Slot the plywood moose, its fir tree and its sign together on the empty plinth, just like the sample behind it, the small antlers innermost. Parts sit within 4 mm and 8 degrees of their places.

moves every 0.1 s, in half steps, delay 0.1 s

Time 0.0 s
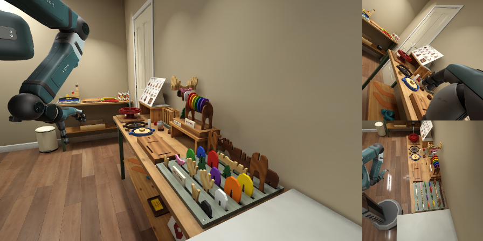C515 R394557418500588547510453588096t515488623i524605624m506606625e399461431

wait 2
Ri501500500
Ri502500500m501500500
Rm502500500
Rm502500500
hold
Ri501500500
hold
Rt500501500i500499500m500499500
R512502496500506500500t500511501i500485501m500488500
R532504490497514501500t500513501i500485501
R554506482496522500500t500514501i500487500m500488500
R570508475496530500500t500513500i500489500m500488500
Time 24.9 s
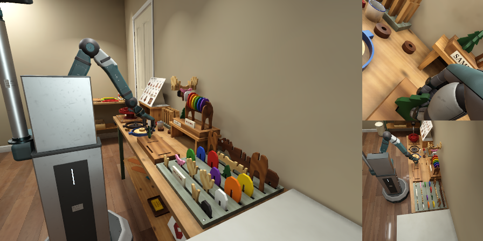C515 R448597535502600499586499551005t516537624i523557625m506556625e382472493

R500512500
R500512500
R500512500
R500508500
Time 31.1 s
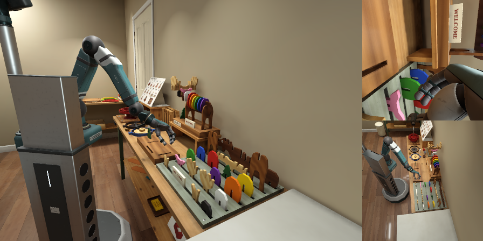C515 R486586460540574445581500559024t515527624i524566625m507567625e395472474

hold
R500500500
hold
hold
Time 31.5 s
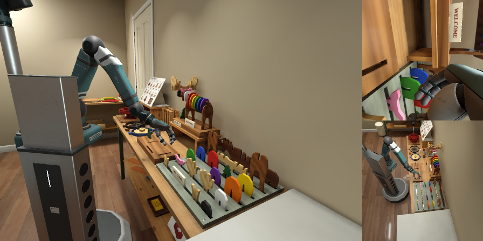C515 R486586460540574445581500559024t515527624i524566625m507567625e395472474

R504500498
R520498486500502500500
R543498474500504500500
R562498463500506500500
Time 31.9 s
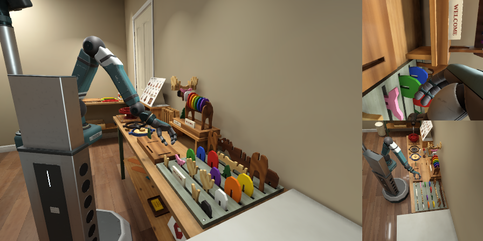C515 R491586457539573444582500557024t515527624i524566625m507567625e398473474

R575494457500508500500
R581494456500506500500
R585496454500506500500
R587496455500506500500
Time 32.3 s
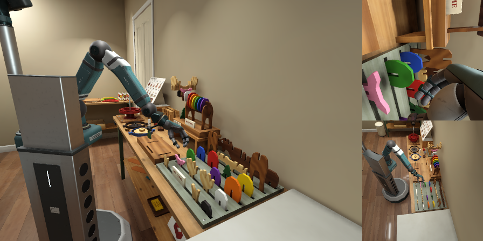C515 R508585447536574443585501553024t515527624i524566625m507567625e408479470

R586496458499504498500
R587496460499504498500
R588496462500504500500
R590496461500504500500
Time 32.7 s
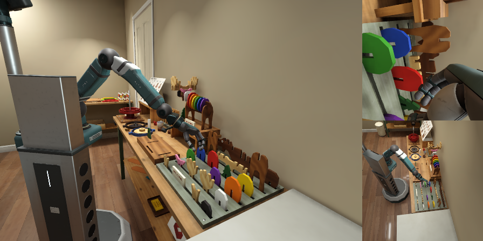C515 R528585438533574442586501550024t515527624i524566625m507567625e419488466

R590496461
R589496463499502498500
R586496467499502498500
R576496469499502498500
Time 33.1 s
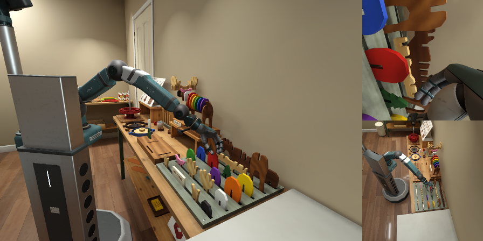C515 R547584429532574441588501548024t515527624i524566625m507567625e429502462

R562498476
R536498488
hold
hold
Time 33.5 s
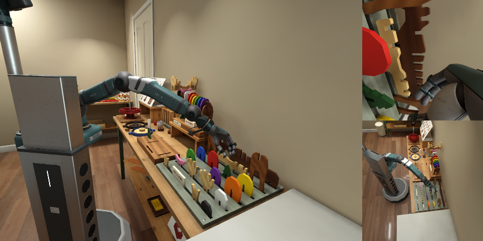C515 R555584426532574440588501548024t515527624i524566625m507567625e434511460

hold
R501522497
R501546497
R501562497
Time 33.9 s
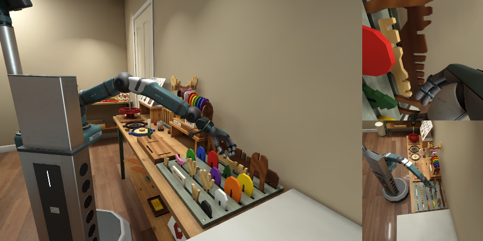C515 R556588426532574440588501548024t515527624i524566625m507567625e435514460

R501564497499500498500
R499554498
R500542500
R498522501
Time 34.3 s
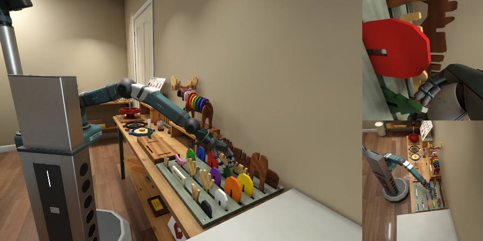C515 R556600425532573440588500548024t515527624i524566625m507567625e438520459

R498506501
hold
hold
Rt500505500i500495500m500495500
hold
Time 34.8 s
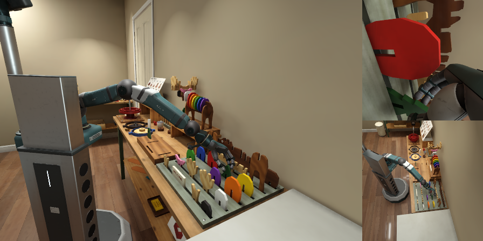C515 R555601425533573440588500548024t515528624i524566625m507566625e438520459

Ri500495500m500495500
Rt500504500i500495500m500495500
Ri500495500m500495500
Rt500503500i500495500m500494500
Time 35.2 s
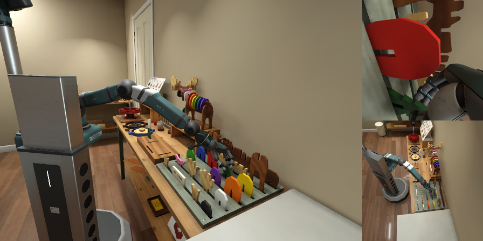C515 R555601425533573440588500548011t515533624i524559626m507560626e438520459

Rt500504500i500495500m500494500
Rt500499500i500494500m500494500
Rt500502499i500499499m500499499
Rt500507498i499498499m499498498
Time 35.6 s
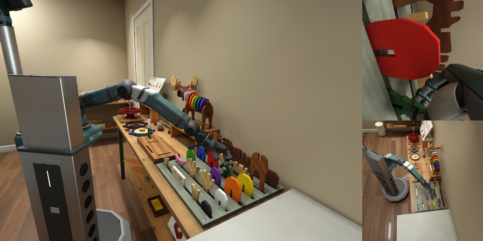C515 R555601425533573440588500548006t515533625i524554626m507554626e438520459

Rt501512496i499498498m499498497
Rt501512497i499496499m499496498
Ri499495498m500495498
hold
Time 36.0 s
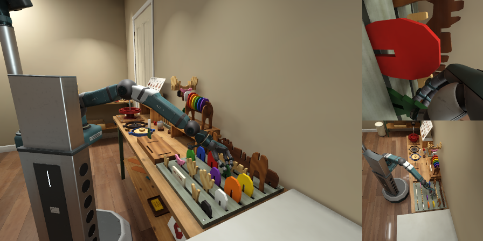C515 R555601425533573440588500548005t515536624i524556626m506555625e438520459

Rt501509497
hold
hold
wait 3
R500496500
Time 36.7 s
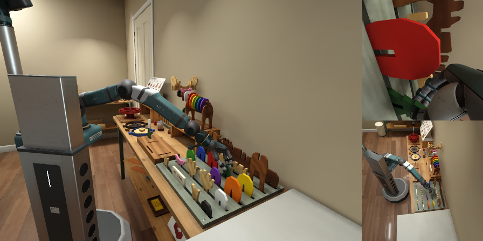C515 R555601425533573440588500548005t515535624i524555625m507555625e438520459

R500482500
R501462502
R504444509
R507432521500498500500
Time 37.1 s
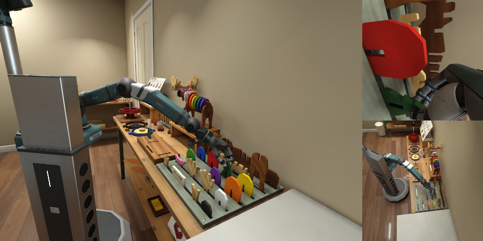C515 R556594426533573440588500548005t515535624i524555625m507555625e436516460

R513432542500494500500
R516436563500490500500
R501444574498488501500
R481452577498488501500
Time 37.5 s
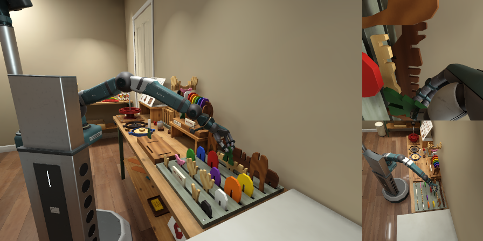C515 R558580438537573442584500554005t515535624i524555625m507555625e434509465

R461456578500490500500
R451460575500490500500
R444464570500490500500
R440468565501492502500
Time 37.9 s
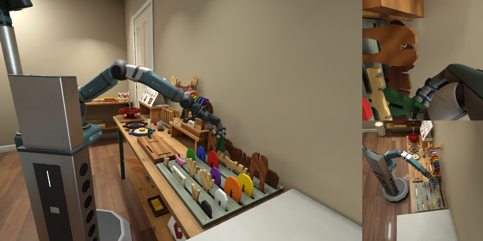C515 R548571455542572445580500560005t515535624i524555625m507555625e425494472

R445472556501492502500
R455478545500494500500
R475488527
R492496510
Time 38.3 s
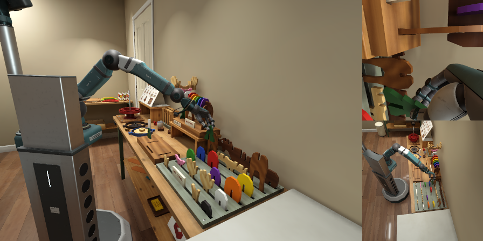C515 R539566464544572447577500564005t515535624i524555625m507555625e417485475

R500500500501500502500
hold
hold
R500500500
B496500503
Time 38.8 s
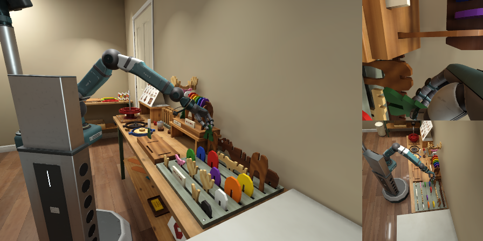C515 R539566464544573447577500564005t515535624i524555625m507555625e416485475

B490500508
B482500514
B475500519
B468499525
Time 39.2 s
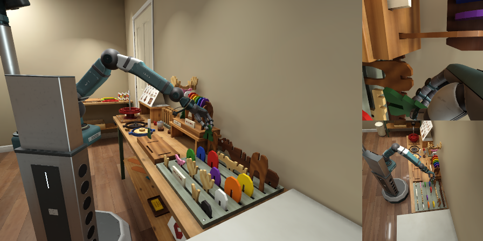C515 R538566464545573448575501566005t515535624i524555625m507555625e415485470

R500500500 B462499531
B455499534
R500500500 B450498537
B445498543
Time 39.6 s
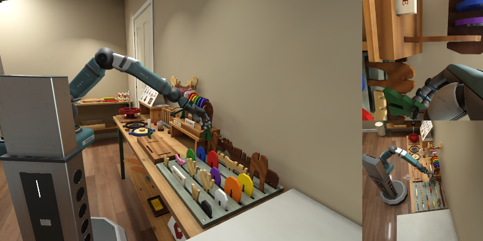C515 R536566464550573453569501573005t515535624i524555625m507555625e413486457

B441497545
B437497547
R500500500 B433497549
B431497550
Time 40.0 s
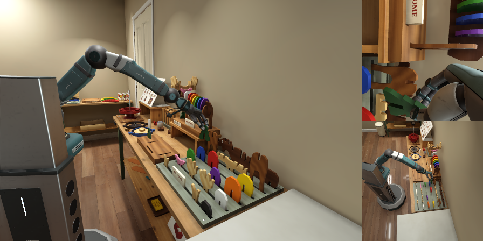C515 R532566462556573460557500582005t515536624i524555625m507555625e412486438

B430496554
B429496554
B429496552
R500500500 B429497552
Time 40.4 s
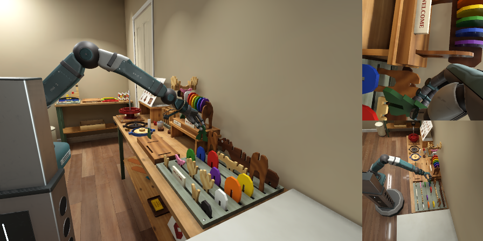C515 R529566460562573470543500590005t515536624i524555625m507555625e414486416

B431496551
B433496551
B437497547
B440497543
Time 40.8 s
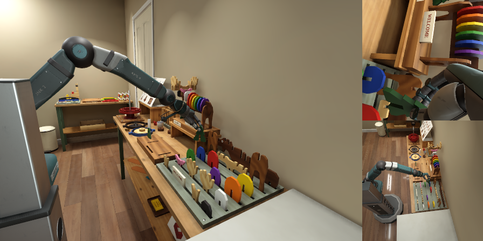C515 R525566457566573481528500596005t515536624i524555625m507555625e419485396

B444497542
B449498538
B455498532
R500500500 B462498529
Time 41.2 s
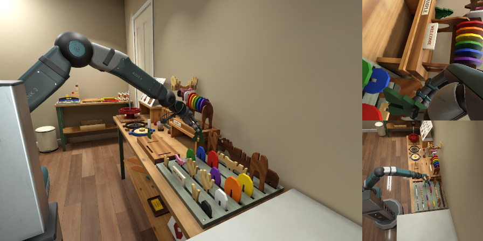C515 R524566454568573489516500599005t515536624i524555625m507555625e425485381

B468499524
B474499517
R503500499 B481499513
B488499509
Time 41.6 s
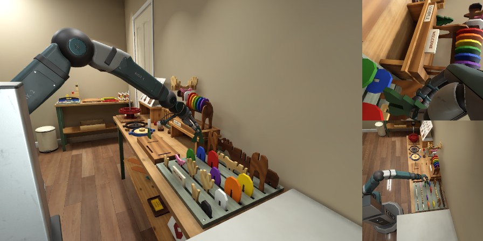C515 R523566453568573494509500600005t515536624i524555625m507555625e430485373

hold
hold
hold
hold
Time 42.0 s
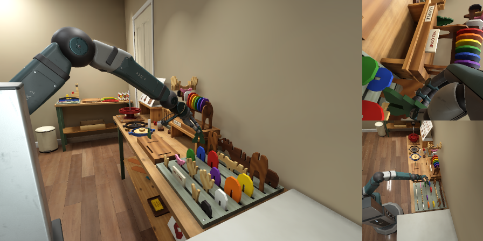C515 R524566452568573494509501600005t515536624i524555625m507555625e430485373

hold
hold
hold
hold
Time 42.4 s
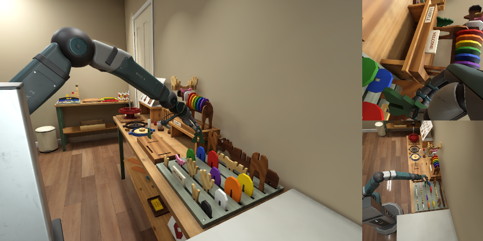C515 R523566452568573494508501600005t515536624i524555625m507555625e430485373

hold
R482500519500496500500 B500500500
R462498539500492500500
R447498555500488500500
